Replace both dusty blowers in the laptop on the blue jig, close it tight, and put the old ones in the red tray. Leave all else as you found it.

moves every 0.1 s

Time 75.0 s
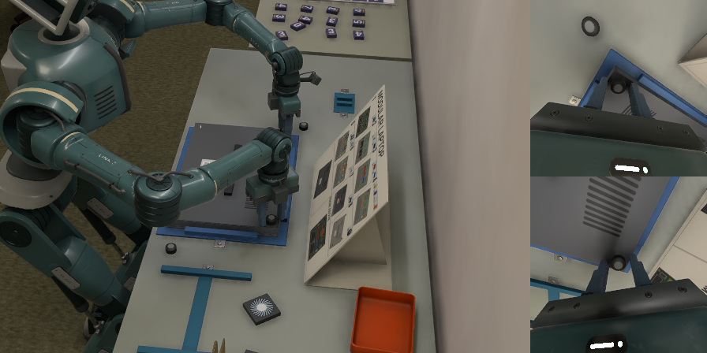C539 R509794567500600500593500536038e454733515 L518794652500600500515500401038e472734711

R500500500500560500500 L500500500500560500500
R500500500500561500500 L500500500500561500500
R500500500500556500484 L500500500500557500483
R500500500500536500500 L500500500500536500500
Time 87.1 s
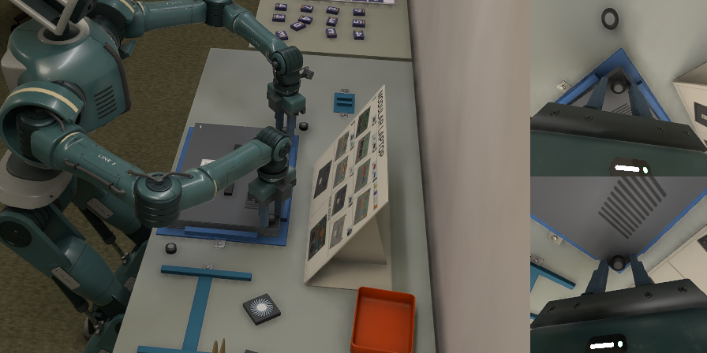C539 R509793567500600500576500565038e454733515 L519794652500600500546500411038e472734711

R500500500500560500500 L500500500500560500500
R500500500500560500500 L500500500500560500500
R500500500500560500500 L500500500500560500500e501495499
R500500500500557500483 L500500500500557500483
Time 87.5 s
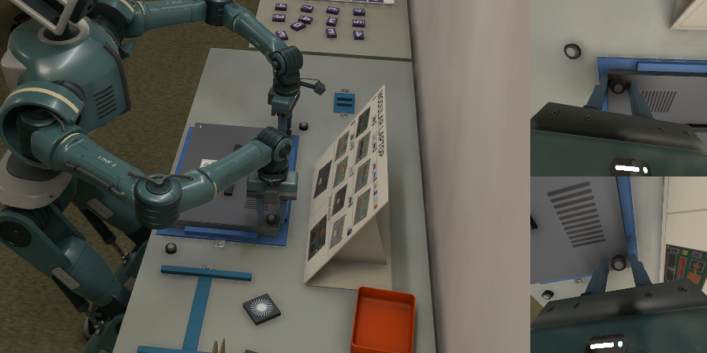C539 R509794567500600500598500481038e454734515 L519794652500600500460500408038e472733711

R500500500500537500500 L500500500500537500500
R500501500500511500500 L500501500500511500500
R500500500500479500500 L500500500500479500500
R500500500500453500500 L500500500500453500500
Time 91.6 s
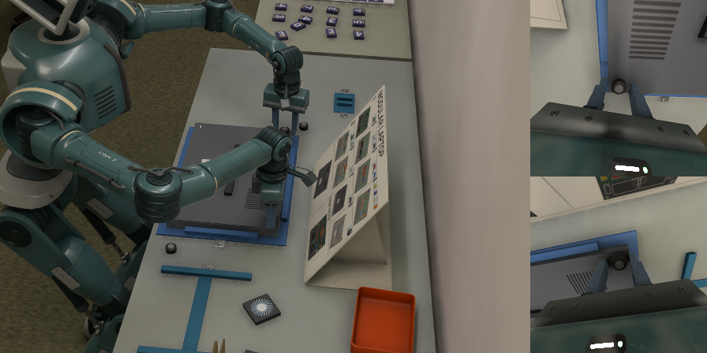C539 R509793567501600500482500402038e454730515 L519794652500600500408500539038e472738710

R500500500500560500500 L500500500500561500500
R500500500500560500500 L500500500500561500500
R500500500501561500500 L500500500500560500500
R500500500501561500500 L500500500500560500500
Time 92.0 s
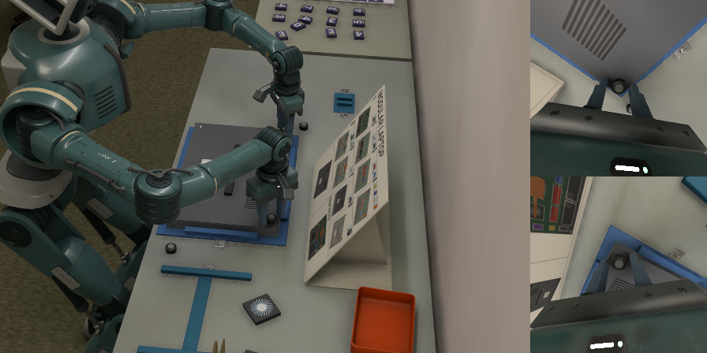C539 R509793567500600500412501453038e454731515 L519794652500600500473500596038e472737710

R500500500500561500500 L500500500500561500500e499494503
R500500500500560500500e500498500 L500500500499560500500
R500500500501560500500 L500500500499561500500
R500500500501561500500 L500500500500561500500
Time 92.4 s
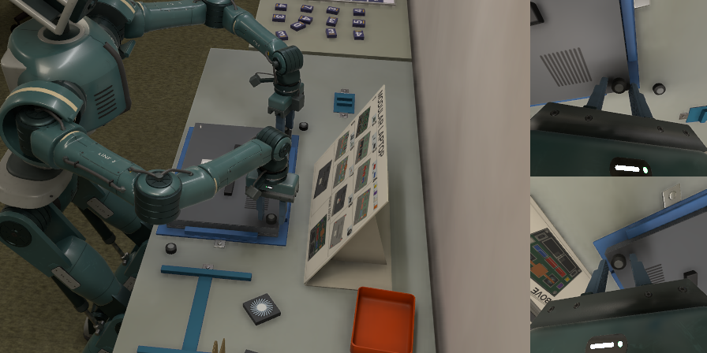C539 R509793567501600500408500539038e454731515 L519794652500600500559501581038e472735711

R500500500500561501500 L500500500500560499500
R500500500500560500500 L500500500500560499500
R500500500500561500500 L500500501500561500500
R500500500500561500500 L500500500500561500500
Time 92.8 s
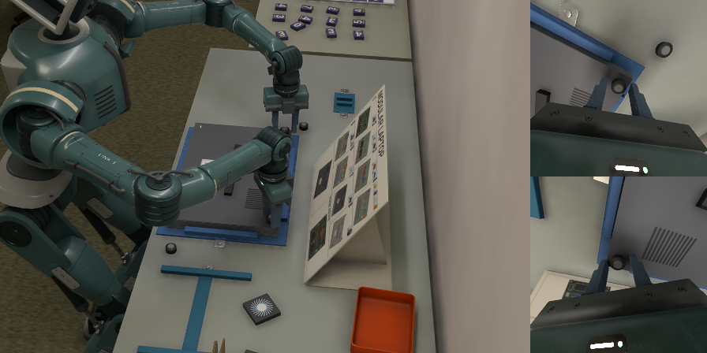C539 R509793567500600500474500596038e454732515 L518794652500600500600500504038e472735711

R500500500500561500500e500500500 L500500500500561500500
R500500500500560500500 L500500500500561500500
R500500500500557500483 L500500500500557500483
R500500500500537500500 L500500500500537500500
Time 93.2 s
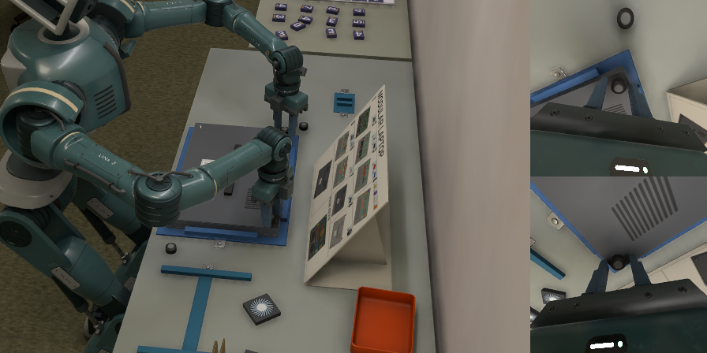C539 R509793567500600500558500582033e454733515 L518794652500600500567500426037e472734711

R500500500500511500500 L500500500500511500500
R500500500500479500500 L500500500500479500500
R500500500500453500500 L500500500500453500500
R500500500500441500500 L500500500500441500500e500500500
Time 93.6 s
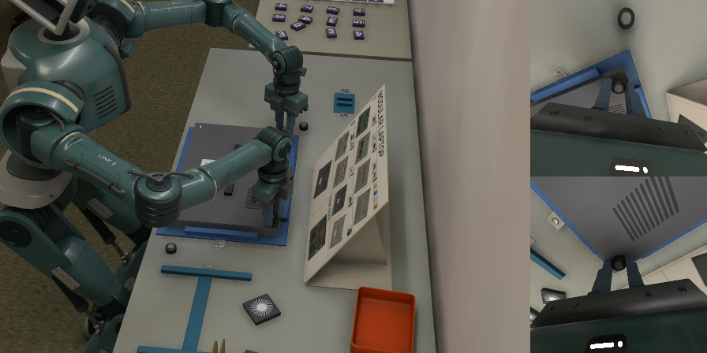C539 R509793567500600500539500592024e454733515 L518794652500600500581500442024e472735711

R500500500500439500500 L500500500500439500500
R500500500500439500500 L500500500500439500500
R500500501500440500500 L500500500500440500500
R500500501500439500500 L500500500500439500500
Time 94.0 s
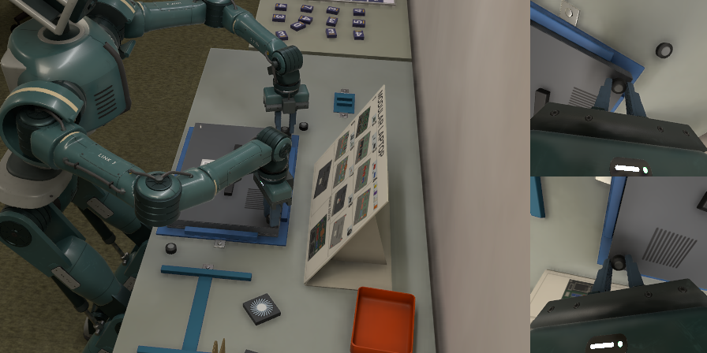C539 R509793566500600500452500588024e454732515 L519794652500600500596500528024e472735711

R500500501500440500500e500496500 L500500500500440500500
R500500501500440500500 L500500500500440500500
R500500501500439500500 L500500500500439500500
R500500501500439500500 L500500500500439500500
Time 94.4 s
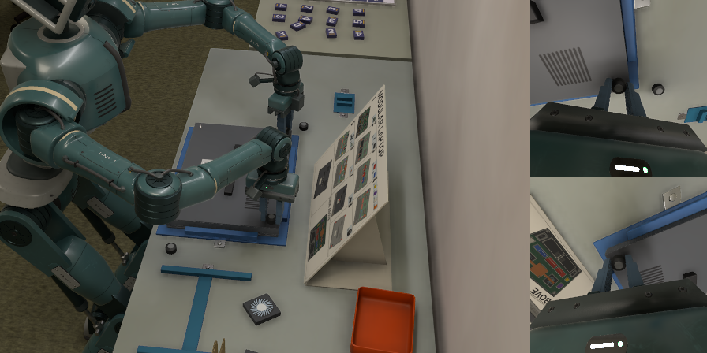C539 R509793566500600500401500517024e454731515 L519794652500600500538500593024e472736711

R500499501500440500500 L500500500499440500500e500500501
R500499501501439500500 L500500500499439500500
R500499501500439500500 L500499499500440500500
R500500501500440500500 L500500499500440501500
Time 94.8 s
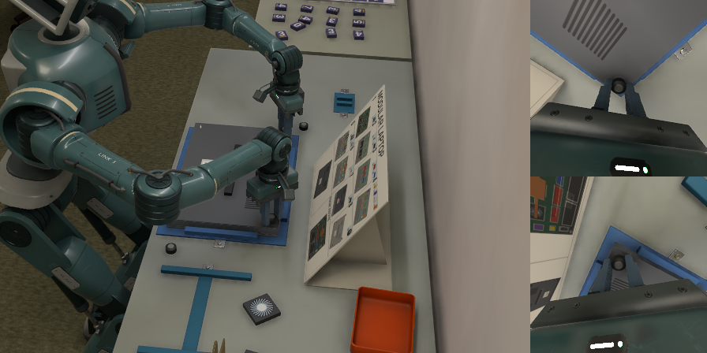C539 R509793566500600500425500433024e454731515 L519793652500600500452500587024e472737711

R500500501500439500500e501497501 L500500499499439500500
R500499501500439500500 L500499499500439500500
R500498501500439500500 L500498499500439500500
R499498501500439500500 L500498499499439500500
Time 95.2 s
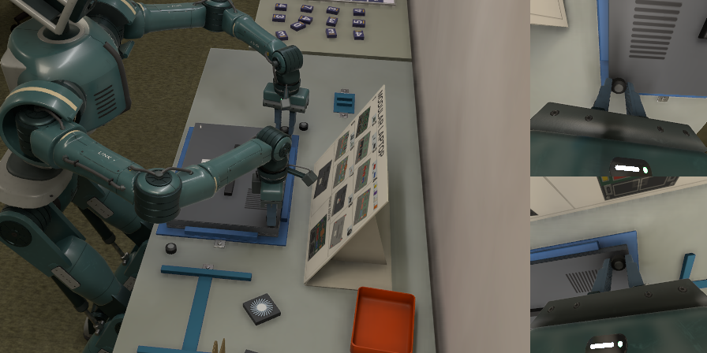C539 R509793567501600500506500400024e454730515 L519793652500600501401500516024e472738711

R500498501500444500500 L500499499499444500500
R500499500500465500500 L500499501500465500500
R500500499500487500500 L500500500500487500500
L500500500
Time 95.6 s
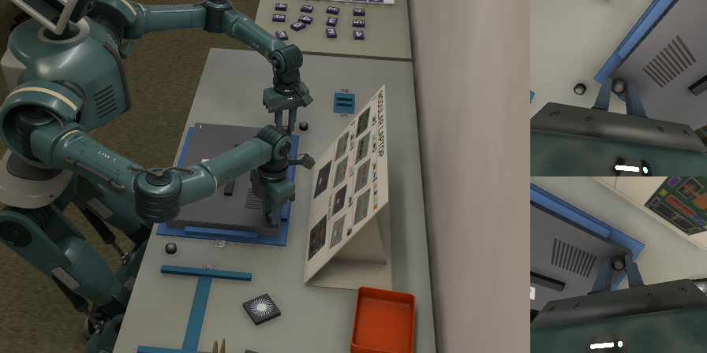C539 R509793567500600501557500418024e454730515 L519793652500600500407500463024e472739711

hold
R500499500 L500498500
R500491500 L500489501
R500483497500503500500 L502481504500503500500
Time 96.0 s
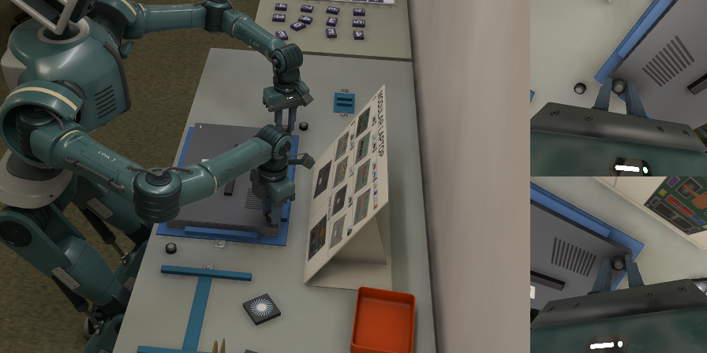C539 R509791567500600501557500418024e454730515 L519791652500600500407500463024e472739711

R498483483500517500500 L509482518500515500500
R496488467500533500500 L516488534500529500500
R495499459500541501500 L520494544500536500500
R495511460500542501500e482500480 L522499546500538500500
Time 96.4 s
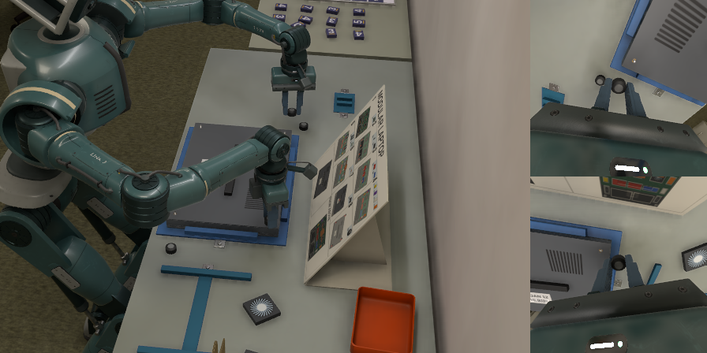C539 R508786555500600500519500402024e449728508 L524785665500600499400500498024e469735716

R496527470500542500500 L522505546501538500500e493496511
R498536483500542500500 L521512544501538500500e494498508
R499533493500541500500 L517525535500538499500e496503505
R500526498500539500500 L511538524500539500500
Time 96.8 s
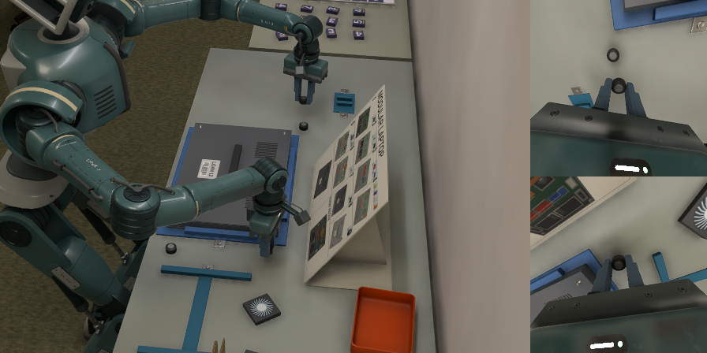C539 R506799546500600500458500409024e445731505 L532791683500600500414500552024e467735719

R500515501500525500500 L506536512500539500500
R500508501500509500518 L502527504500536499500
L500516500500522499500
R500501500 L500508499500508499518
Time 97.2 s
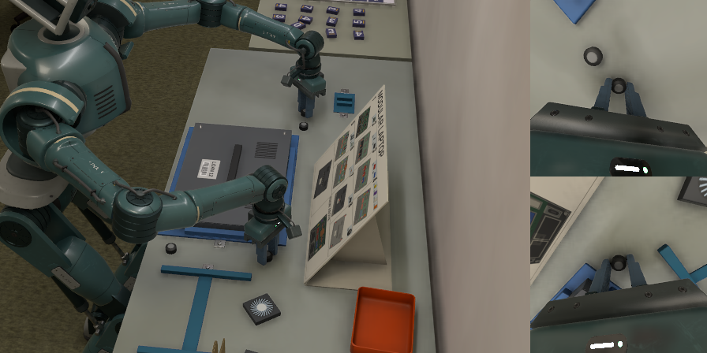C539 R507804546500600500439500421034e445734505 L534803687500600499448500585024e467739718

L500504499
hold
R500500500
hold
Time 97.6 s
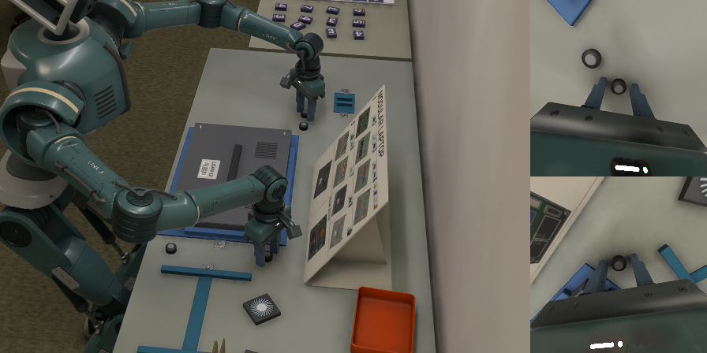C539 R507804546500600500439500421042e445734505 L534804686500600499449501586042e467740718

hold
L500489500
L499476499500502500500
L495464493500514500500
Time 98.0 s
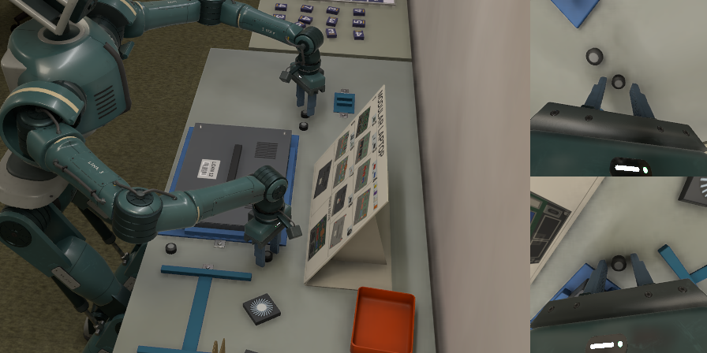C539 R507804546500600500439500421042e445734505 L533797686500600500452501587042e466738719

L489460484501526500500
L481468472501532500500
L475481463500533500500
L471492458500533501500
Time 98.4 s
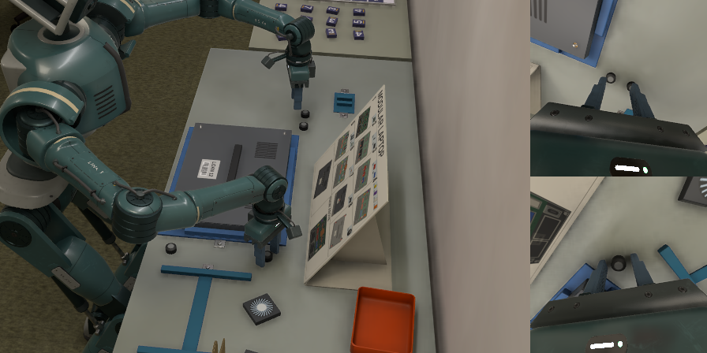C539 R507804546500600500439500421042e445734505 L525786673501600500497500600042e466733720

L470498457500532501500
L470500455500533500500
L470500456500533500500
L470500456500533501500
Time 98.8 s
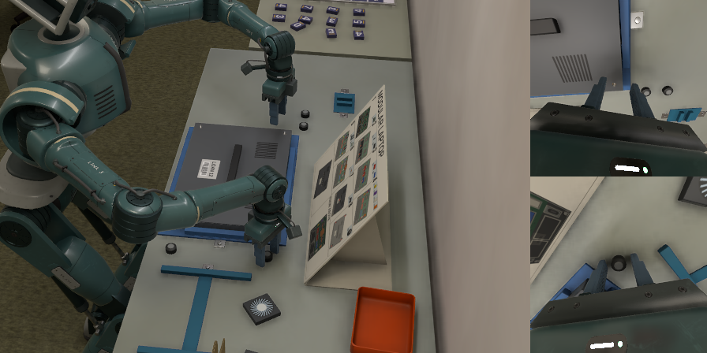C539 R507804546500600500439500421042e445734505 L512785653501600500545500589042e469734716

L470501456500532501500
L470501455500532500500
L470500456500532500500e513498474
L470499456499533500500
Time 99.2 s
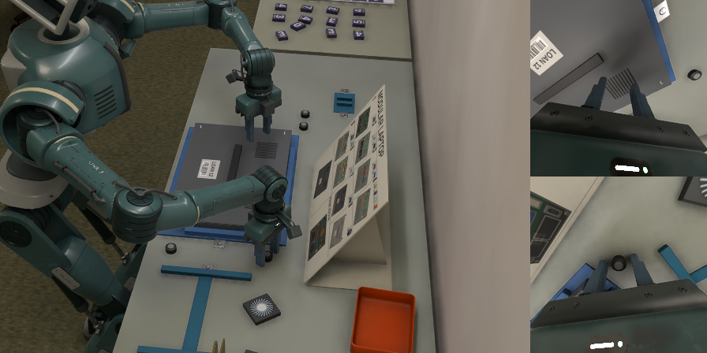C539 R507804546500600500439500421042e445734505 L500785634500600500582499557042e475734706

L470500456499533500500
L471500457500532501500
L472501459500532501500
L479506469500532500500
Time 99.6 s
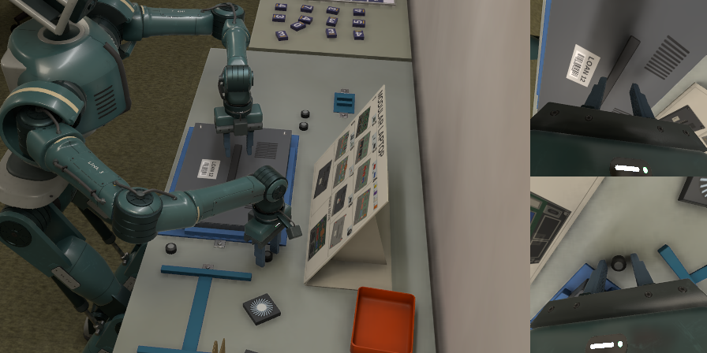C539 R507804546500600500439500421042e445734505 L488786615500600500599500512042e480734692

L487511482500530500500
L495509492500519500500
hold
hold
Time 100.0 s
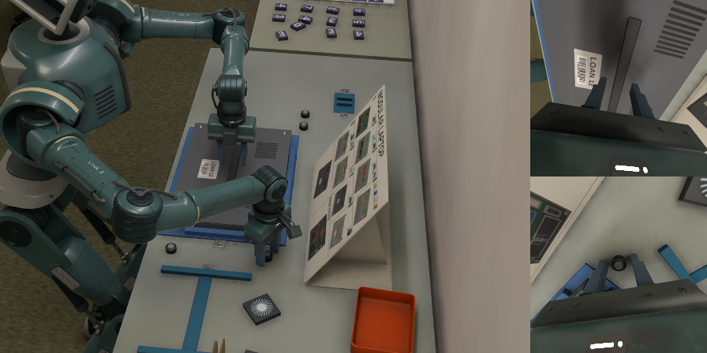C539 R507804546500600500439500421042e445734505 L486789612500600500599500489042e481736687

hold
L500505501
L500510501
L501513501
L502512501499499500470
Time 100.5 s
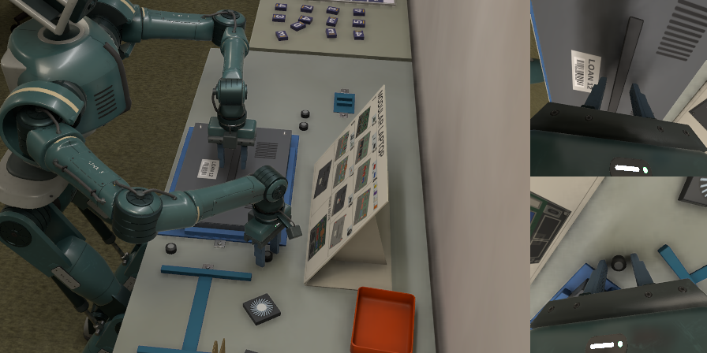C539 R507804546500600500439500421042e445734505 L486792613500600500599500490042e480737687

L501508500
L500504500
hold
hold
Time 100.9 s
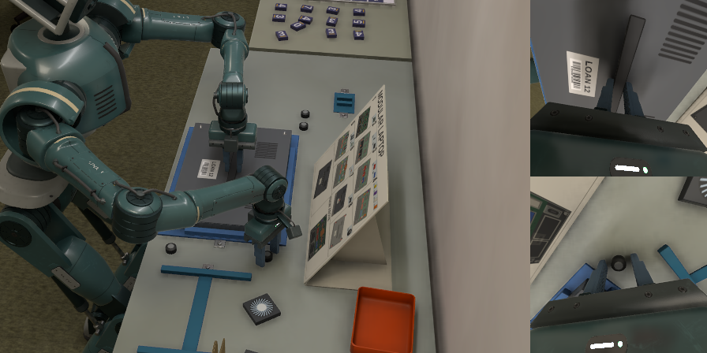C539 R507804546500600500439500421042e445734505 L486794613500600499600500490019e480739688

R500493500 L500489500
R500486500500504500500 L500479504
R499483500500523500500 L503477519500500500500
R498484500500544500494 L505482537
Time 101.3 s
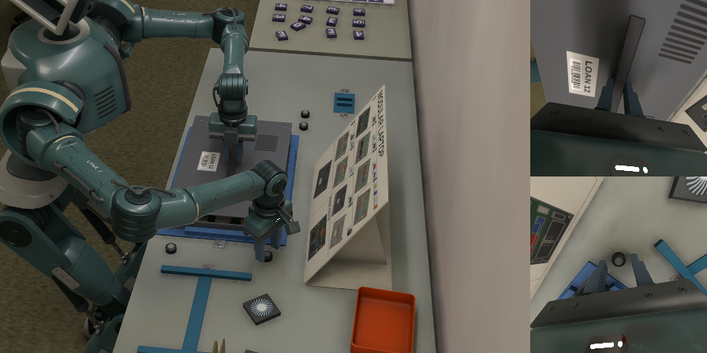C539 R506799546500600500429500430042e445732504 L486788616500600499600500490019e480736691

R498486500500554500500 L506489550
R498487500500556500500 L506495553
R497489498501556500500 L506498554
R496489498501556500500 L506499553
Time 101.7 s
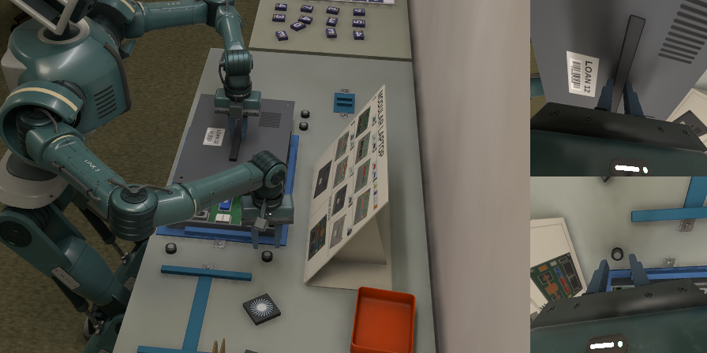C539 R506793546500600500400500503036e444730503 L489786638500600499599500490019e472734712

R493488497500556500500 L506499553
R490487497500556500500 L506499553
R488488495500556500500 L507498554
R486490495500556501500 L506498554
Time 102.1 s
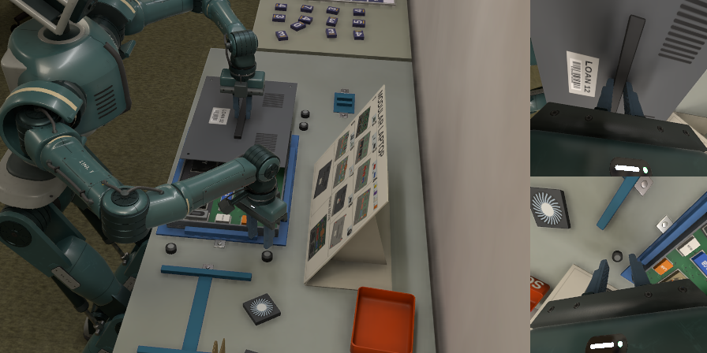C539 R502788544501600500435500576036e441729500 L491786662500600499599500490019e458733729

R487493495501556500500e489494491 L506499553
R489496496501557500500 L507499553
R490497496500556500500 L507498553
R490499497500556501500 L506498553
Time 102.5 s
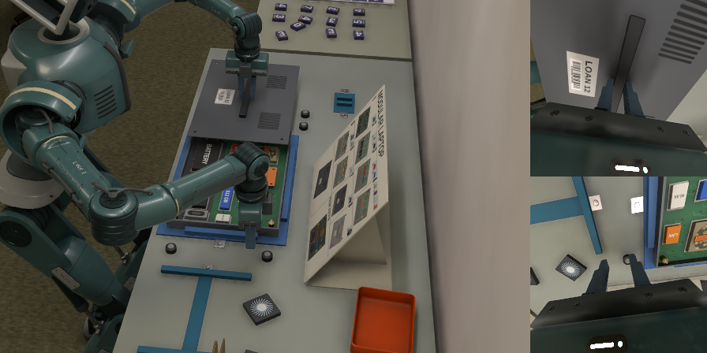C539 R497786542501600500513500599036e437728497 L493786685500600499599500490019e443731741

R489499496500556501500 L506499553
R489499496500556500500 L506499554
R490500496500556500500 L507500553
R492500497501556500500e494497496 L507505551
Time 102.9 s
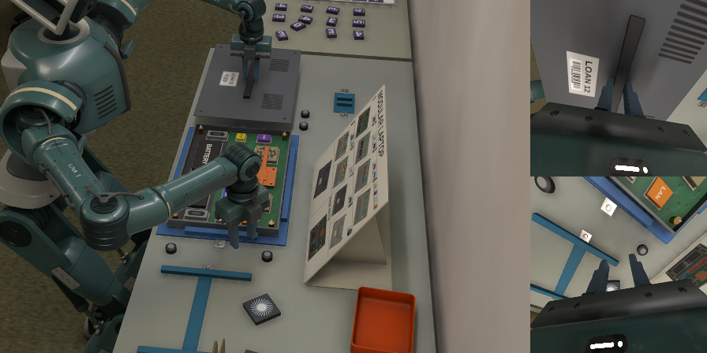C539 R492786541500600500582500558036e433728494 L496787708500600499599500490019e431729746

R495500498501556500500 L505519542
R497500499500552500500 L503532530
R498501499500533501500 L502533516
L501527505
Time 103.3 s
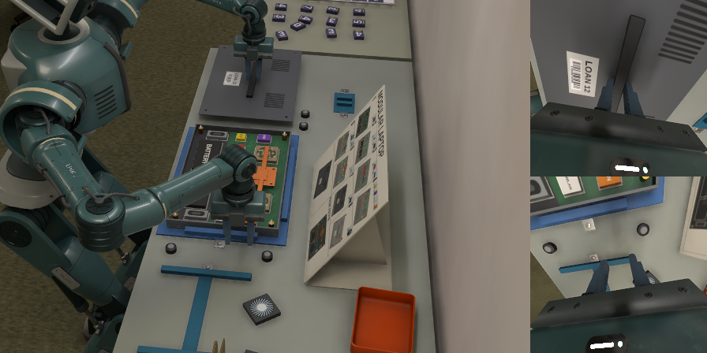C539 R491786540500600500600500492036e432728494 L497799722500600500600500490019e428730747

R500500500500502500500 L500516499
L499507498
L499502499
R500500500
hold
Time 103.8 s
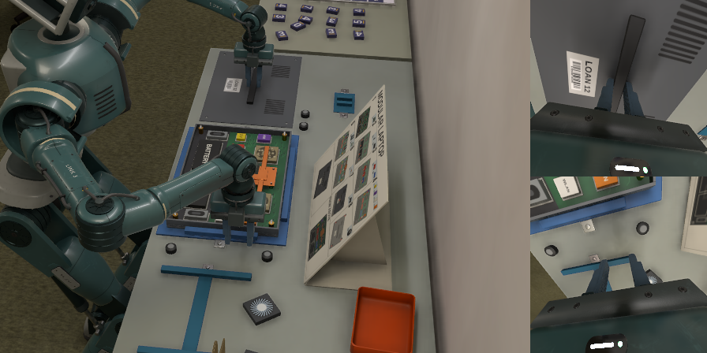C539 R491786540500600500600500490036e432728494 L497803722500600499600500490019e428731747

hold
L499503500500499500523
L499502500
L499501500499500500500
L499498500
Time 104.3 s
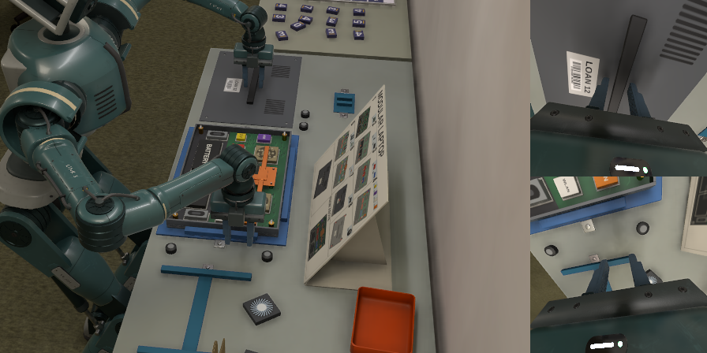C539 R491786540500600500600500490036e432728494 L497803722500600499600500491038e428731747

L500489500500500500500
L500477498500497500531
L500465489500484500500
L501461479500470501500
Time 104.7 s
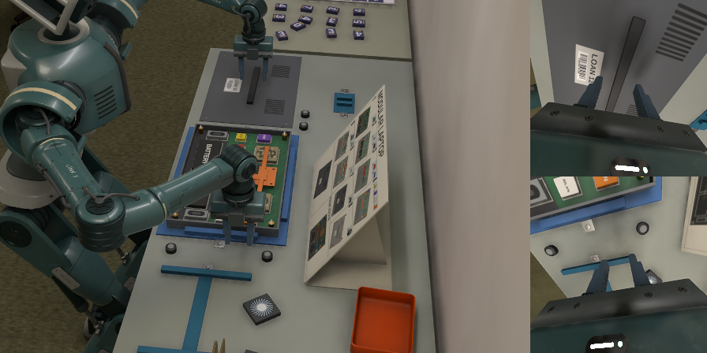C539 R491786540500600500600500490036e432728494 L497794720500600498600500501059e427729747

L502471464500463501500e516497495
L502485452500462501500e524498492
L503495447501462500500
L503499447501462500500
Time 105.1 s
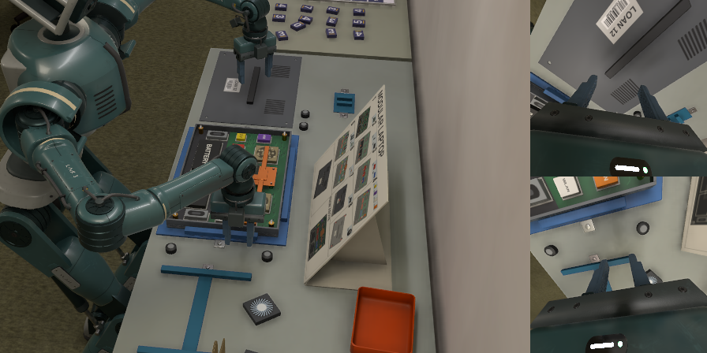C539 R491786540500600500600500490036e432728494 L498786702500600499585500553073e436729744

L503499446500461500500
L503500445499461500500
L502500446499462501500
L502500446500461501500
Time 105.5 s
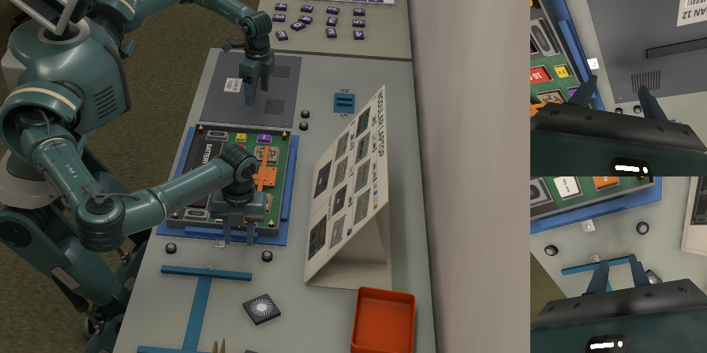C539 R491786540500600500600500490036e432728494 L500786678500600499543500590073e451731735

L503500446500461500500e534502470
R500500502501500500500 L503500445500461500500
R502500511504500500500 L503499446500461500500
R505500524507500499500 L503499446499462500500
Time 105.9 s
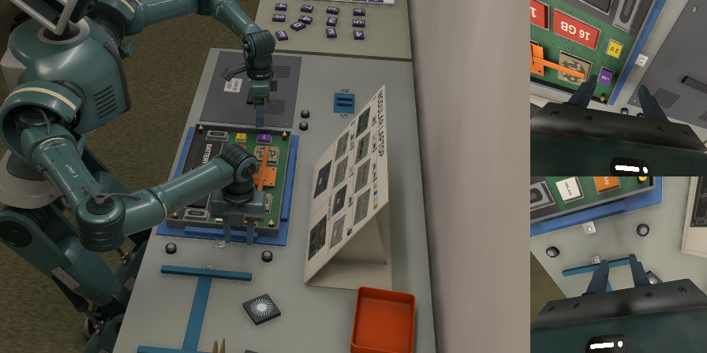C539 R491786542500600502600500490036e432728494 L501785655500600500487500599073e466733720

R509500539511500498500 L503500446499462500500
R511499551514500498500 L502500446500461500500
R512499556515500498500 L502500446500461500500
R512499557516500498500 L503500446500462500500
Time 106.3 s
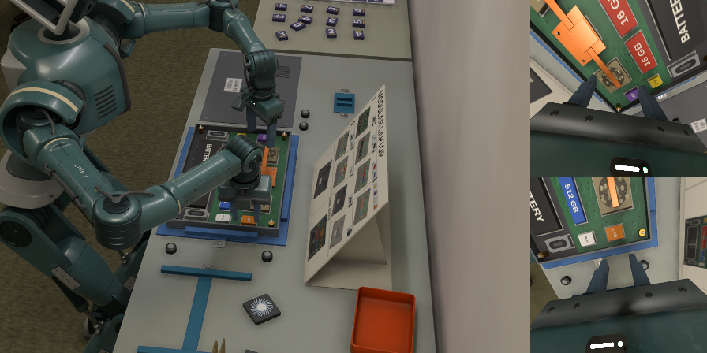C539 R495785562503598521600500490036e439731499 L503785631500600500436500577073e477735701

R512499557517500498500e519509517 L503503447499462500500
R512499555516500498500 L503507452499462500500e509502457
R511501551515500498500 L501515467499461500500
R509505544514500498500 L501520484500464500500
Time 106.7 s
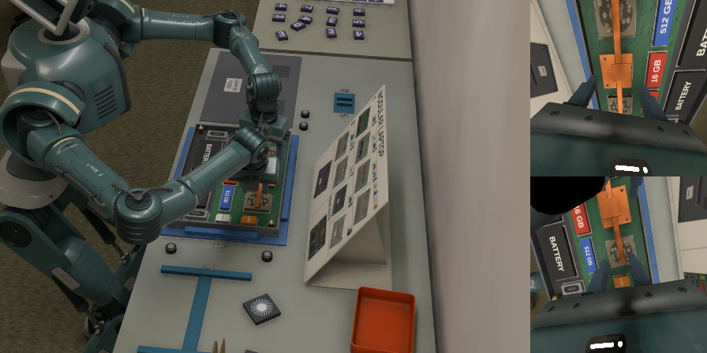C539 R500785586504590543599500490036e447736507 L504789612499600500405500530073e481736683

R506513528509500499500 L500515496500477500500
R503519513 L500505500
R501514504
R500505501
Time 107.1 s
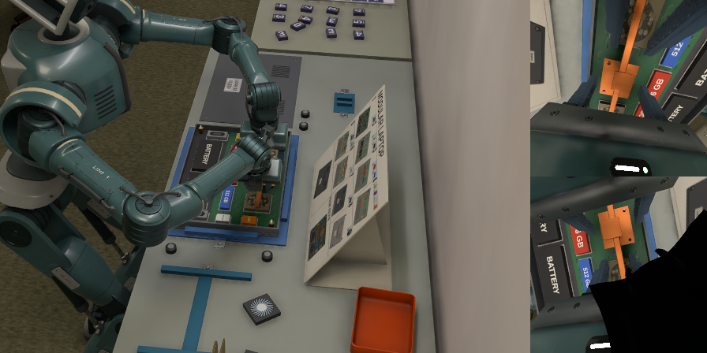C539 R501791594505586550600500490036e449741510 L504793610500600500400500510073e481739682

hold
hold
R501506499 L500505500
R501512499500501500500 L500511500
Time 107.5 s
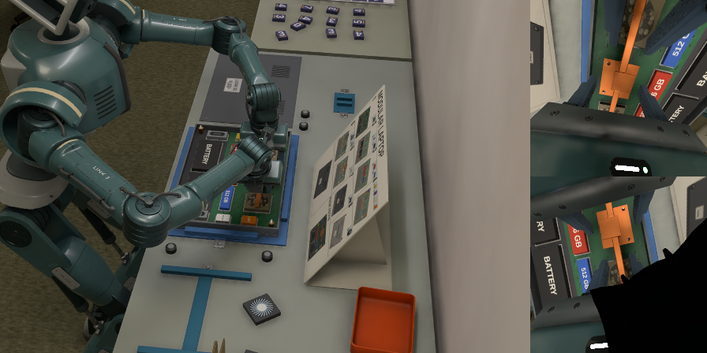C539 R502793594505587550599500490036e449741510 L504794611500600500401500510073e481739682

R501513500 L501514499
R500511500 L501512499
R500510500 L500507500
R500512500 L500503500500500499478
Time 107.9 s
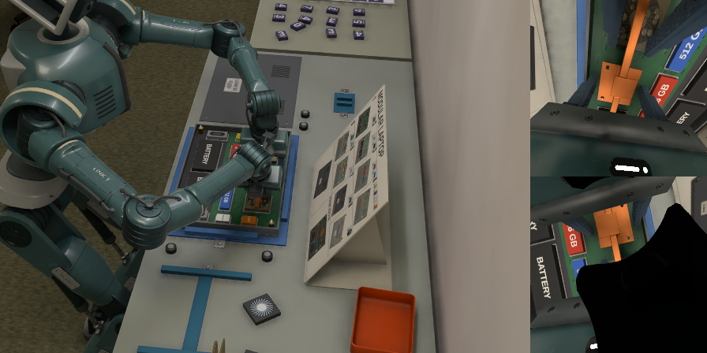C539 R502796594506586551599500489036e448743511 L504798610500600500401500510073e481741681

R500515499
R500519499
hold
hold
hold
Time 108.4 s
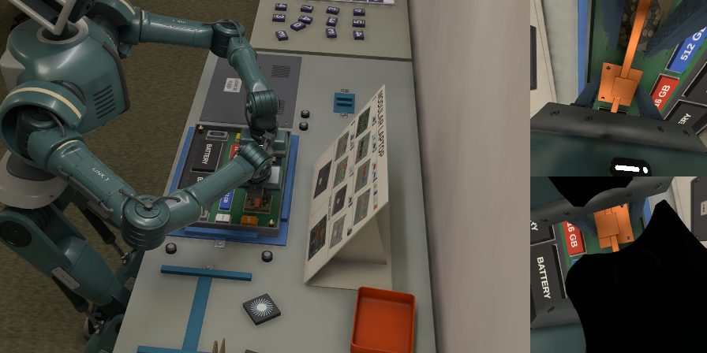C539 R502796594506585552599500489036e448744511 L505798610501600500401501510060e481741681

hold
L500498500
L500495501
L500491501
L500488501
L500489500
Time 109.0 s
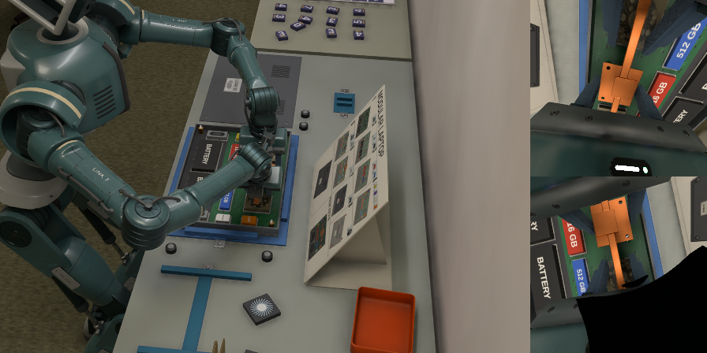C539 R502796594506586552599500489036e448744511 L504795611501600500401501510060e481740682

L502492499
L502495499
hold
hold
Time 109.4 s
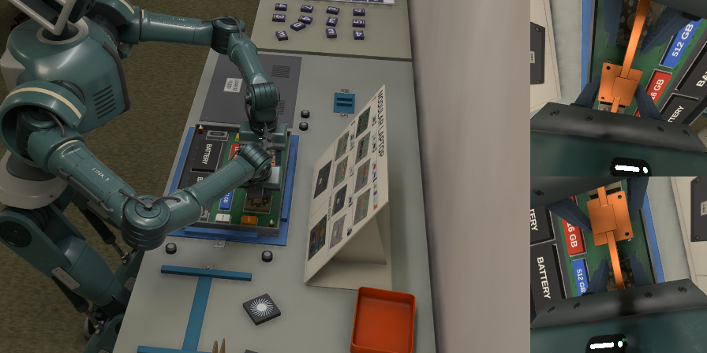C539 R502796594506585552599500489036e448744511 L504793610501600500401501510060e481739682

hold
hold
hold
L502502500
L503502500
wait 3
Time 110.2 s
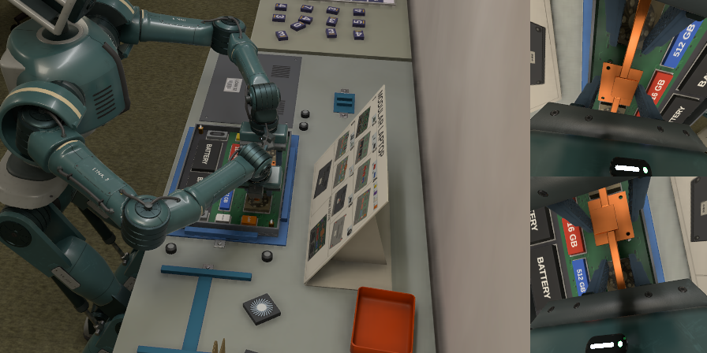C539 R502796594506585552599500489036e448744511 L505793610501600500401501510060e481739682

L501491502
L502482506
L505481521
R499516499 L506487537
